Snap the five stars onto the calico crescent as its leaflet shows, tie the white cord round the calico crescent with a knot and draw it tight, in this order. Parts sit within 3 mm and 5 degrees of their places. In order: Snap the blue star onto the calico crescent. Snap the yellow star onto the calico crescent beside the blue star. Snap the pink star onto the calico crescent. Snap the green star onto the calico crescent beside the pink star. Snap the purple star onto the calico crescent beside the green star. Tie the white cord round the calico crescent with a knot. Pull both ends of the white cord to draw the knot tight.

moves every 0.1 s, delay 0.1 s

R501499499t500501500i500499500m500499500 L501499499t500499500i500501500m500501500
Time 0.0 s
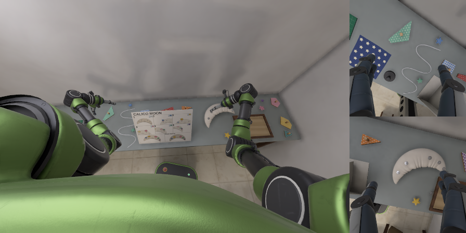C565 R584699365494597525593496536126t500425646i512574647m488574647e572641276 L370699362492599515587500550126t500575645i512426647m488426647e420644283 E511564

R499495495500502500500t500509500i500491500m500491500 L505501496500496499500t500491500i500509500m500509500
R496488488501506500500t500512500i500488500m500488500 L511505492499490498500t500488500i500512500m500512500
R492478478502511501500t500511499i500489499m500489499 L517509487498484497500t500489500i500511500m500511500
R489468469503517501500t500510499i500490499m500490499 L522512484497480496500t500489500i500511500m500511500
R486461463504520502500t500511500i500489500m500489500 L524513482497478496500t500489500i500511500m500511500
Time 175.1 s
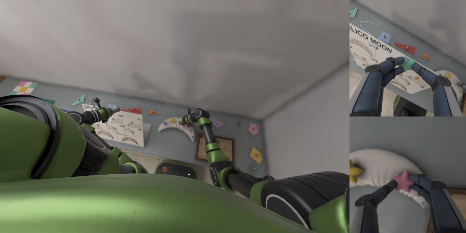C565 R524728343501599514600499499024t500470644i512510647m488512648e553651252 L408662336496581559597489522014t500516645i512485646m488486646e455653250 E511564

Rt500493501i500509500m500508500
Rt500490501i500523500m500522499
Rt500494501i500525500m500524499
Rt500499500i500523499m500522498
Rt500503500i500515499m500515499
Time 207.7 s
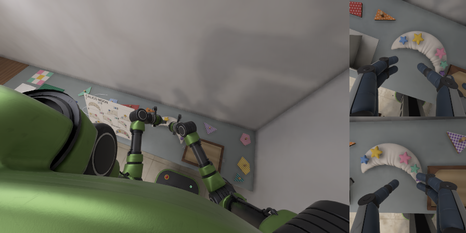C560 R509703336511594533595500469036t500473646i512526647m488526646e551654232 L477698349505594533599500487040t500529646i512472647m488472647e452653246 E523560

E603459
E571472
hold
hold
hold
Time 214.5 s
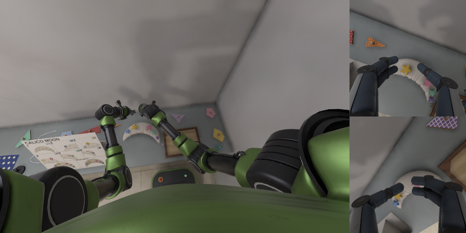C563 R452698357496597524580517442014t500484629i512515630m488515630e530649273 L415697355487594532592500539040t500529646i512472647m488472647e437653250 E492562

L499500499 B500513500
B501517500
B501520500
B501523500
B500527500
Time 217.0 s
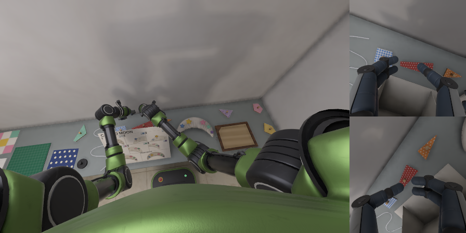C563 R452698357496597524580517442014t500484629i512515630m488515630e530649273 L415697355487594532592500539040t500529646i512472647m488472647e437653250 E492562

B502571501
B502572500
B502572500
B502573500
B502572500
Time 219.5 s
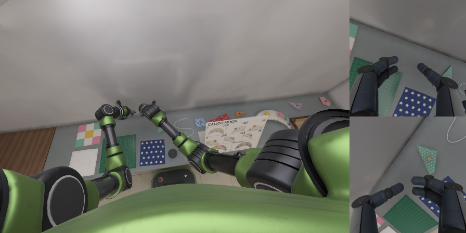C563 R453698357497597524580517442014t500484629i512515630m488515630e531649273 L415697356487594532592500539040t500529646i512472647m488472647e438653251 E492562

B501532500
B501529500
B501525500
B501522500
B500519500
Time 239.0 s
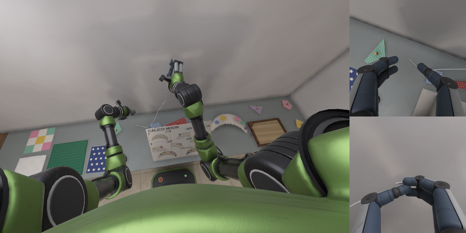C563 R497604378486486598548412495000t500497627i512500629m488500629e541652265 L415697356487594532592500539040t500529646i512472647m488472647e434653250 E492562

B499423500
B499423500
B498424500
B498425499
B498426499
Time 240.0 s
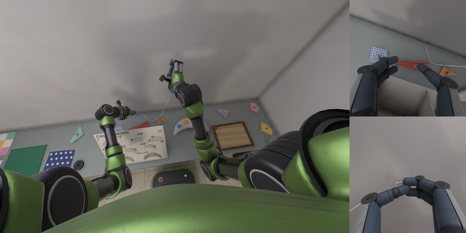C562 R497604378486486598548413495000t500497627i512500629m488500629e541652265 L415697356487594532592500539040t500529646i512472647m488472647e434653250 E492562

B499440500
B499443499
B498446499
B498449500
B499453500
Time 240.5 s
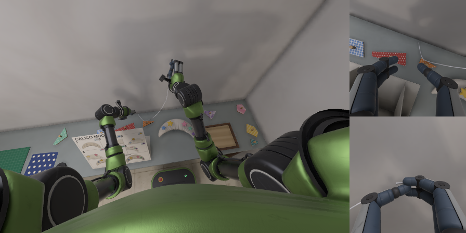C563 R497604378486487598548413495000t500497627i512500629m488500629e542652265 L415697355487594532592500539040t500529646i512472647m488472647e434652250 E492562

B499457500
B499462500
B499466500
B500470499
B500474500
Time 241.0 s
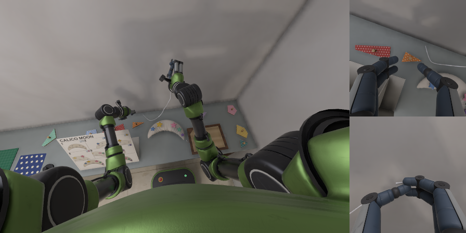C563 R497604378486487598548413495000t500497627i512500629m488500629e542652265 L415697355487594532592500539040t500529646i512472647m488472647e435652250 E492562

B500479500
B499484500
B499488500
B500493500
hold
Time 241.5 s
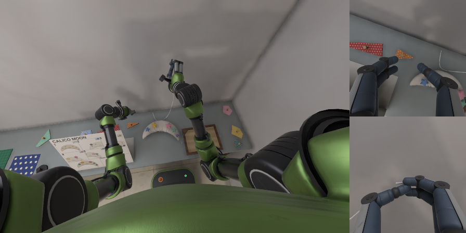C563 R497604378486486598548413495000t500497627i512500629m488500629e544652265 L415697355487594532592500539040t500529646i512472647m488472647e436652250 E492562

hold
hold
hold
hold
hold
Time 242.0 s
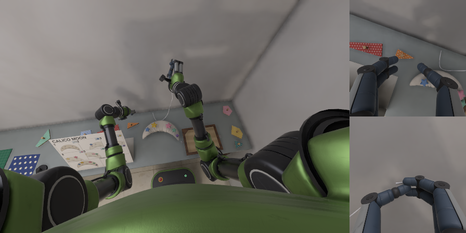C563 R497604378486487598548412495000t500497627i512500629m488500629e545652265 L415697356487594532592500539040t500529646i512472647m488472647e438652251 E492562

hold
hold
hold
R494494497499496504500 L507503497498494498500t500503500i500497500m500497500
R489488495498492508500 L514508495497487496500t500511500i500489500m500489500
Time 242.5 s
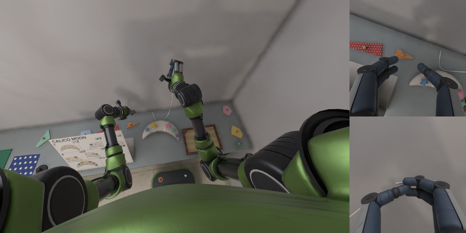C563 R497604378486487598548413495000t500497627i512500629m488500629e545652265 L415697356487594532592500540040t500529646i512472647m488472647e438653251 E492562

R483483494497489511500 L520512493495482494500t500519500i500481500m500481500
R481480494496487513500 L522513492494479494500t500524500i500475500m500476500
R479479494496486514500 L523513492494478493500t500526499i500473499m500474499
R479479493496486514500 L523514491494477493500i500481499m500481499
R478480493496486514500 L523514492494477493500
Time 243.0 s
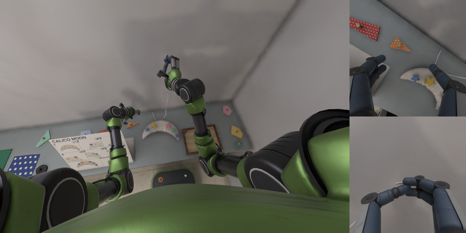C563 R489597376473488595562422508000t500497627i512500629m488500629e543652270 L423702353488597521578497562099t500559646i512442647m488443647e440653248 E492562

R478480493496486514500 L523514492494478493500m500496500
R478479493496485515500 L523514492494478493500i500499500
R479480493496485515500 L523515491494478493500
R479480493496485515500 L524515491494478493500
R479480494496486514500 L523514492494478493500
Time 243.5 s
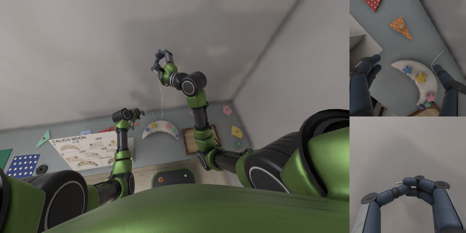C563 R480589374457486589573437526000t500497627i512500629m488500629e541650276 L432709349493599508554497584112t500565645i512436647m488436647e441653245 E492562

R480481494496487513500 L522513492494479494500
R482483495496489511500 L519511493495481495500
R488489496497492508500 L513508495497487496500
hold
L503501498
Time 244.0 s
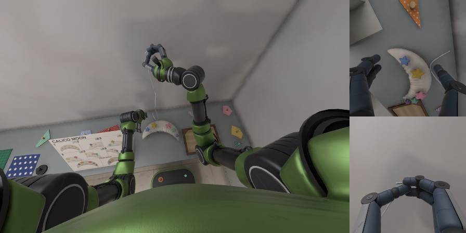C563 R472583372446483582577450540000t500497627i512500629m488500629e539648281 L440714347500600500531500595112t500565645i512436647m488436647e442653244 E492562

hold
hold
hold
hold
hold
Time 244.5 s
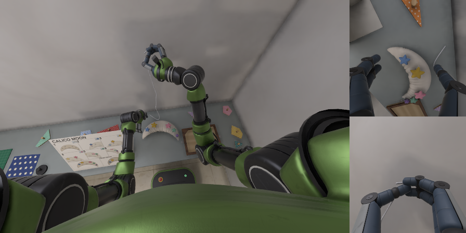C563 R472582372445483582577451541000t500497627i512500629m488500629e539648281 L440714347500600500530500595112t500565645i512436647m488436647e442653244 E492562

L499500499
hold
hold
hold
hold
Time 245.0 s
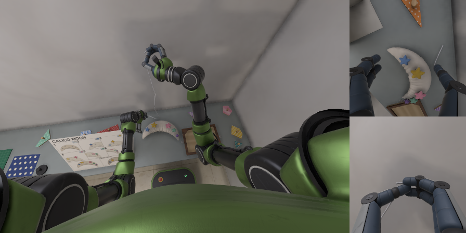C563 R472582372445483582577451541000t500497627i512500629m488500629e539648281 L440714347500600500530500595112t500565645i512436647m488436647e442653244 E492562

B500498500
B500489501
B499474501
B499460502
B499449502
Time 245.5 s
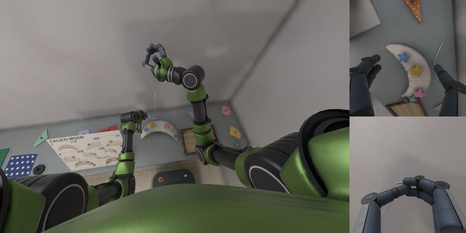C562 R473583372445483582577450541000t500497627i512500629m488500629e541648281 L442714347501600500530499595112t500565645i512436647m488436647e444653244 E492562

B499443503
B499441503
B499445503
B499454502
B499467502
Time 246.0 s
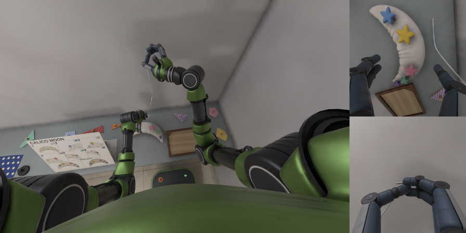C563 R471582372445483582577451541000t500497627i512500629m488500629e535648281 L439714346500600500530500595112t500565645i512436647m488436647e438653243 E492562

B500482501
hold
hold
hold
hold
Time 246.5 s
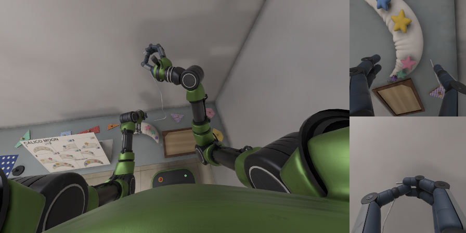C563 R471583372445483582577451541000t500497627i512500629m488500629e539648281 L440714346500600500530500595112t500565645i512436647m488436647e443653243 E492562

hold
hold
hold
hold
hold
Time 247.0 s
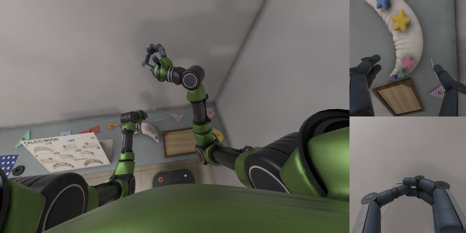C563 R472582372445483582577451541000t500497627i512500629m488500629e538648281 L440714347500600500530500595112t500565645i512436647m488436647e442653243 E492562

hold
hold
hold
hold
hold
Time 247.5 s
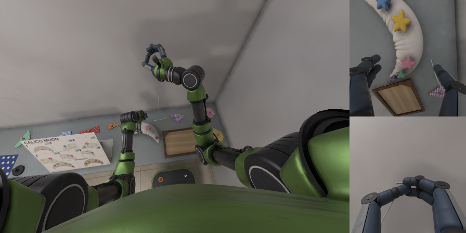C563 R472583372445483582577451541000t500497627i512500629m488500629e539648281 L440714347500600500530500595112t500565645i512436647m488436647e442653244 E492562

hold
hold
hold
hold
hold
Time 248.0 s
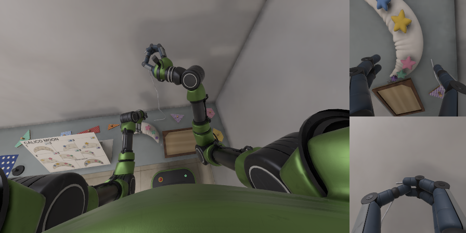C563 R472582372445483582577451541000t500497627i512500629m488500629e539648281 L440714347500600500530500595112t500565645i512436647m488436647e442653244 E492562

hold
hold
hold
hold
hold
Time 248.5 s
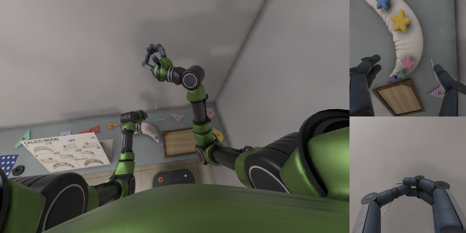C563 R472582372445483582577451541000t500497627i512500629m488500629e539648281 L440714347500600500530500595112t500565645i512436647m488436647e442653244 E492562

hold
hold
hold
hold
hold
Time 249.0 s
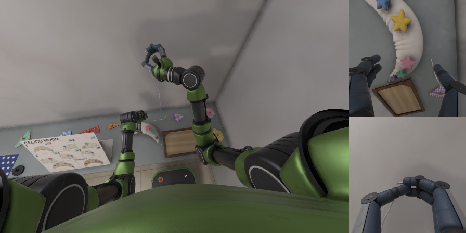C563 R472582372445483582577451541000t500497627i512500629m488500629e539648281 L440714347500600500530500595112t500565645i512436647m488436647e442653244 E492562

hold
hold
hold
hold
hold
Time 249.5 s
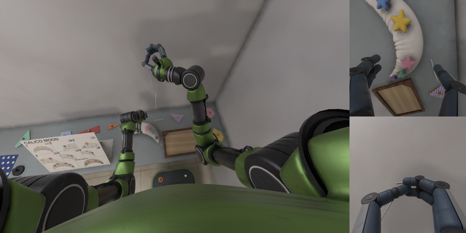C563 R472582372445483582577451541000t500497627i512500629m488500629e539648281 L440714347500600500530500595112t500565645i512436647m488436647e442653244 E492562

hold
hold
hold
hold
hold
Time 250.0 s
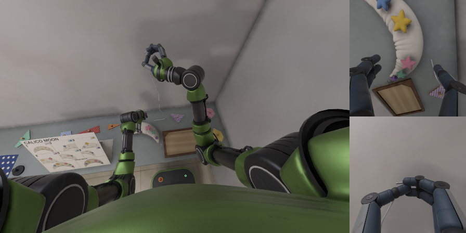C563 R472582372445483582577451541000t500497627i512500629m488500629e539648281 L440714347500600500530500595112t500565645i512436647m488436647e442653244 E492562

hold
hold
hold
L502508500500501500500
L503516501500502500500
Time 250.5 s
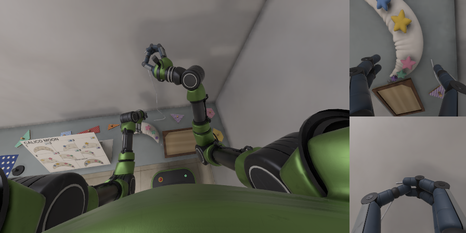C563 R472582372445483582577451541000t500497627i512500629m488500629e539648281 L440714347500600500530500595112t500565645i512436647m488436647e442653244 E492562

L504526501
L504531501500502500500
L503533500
L502533500
L501533499
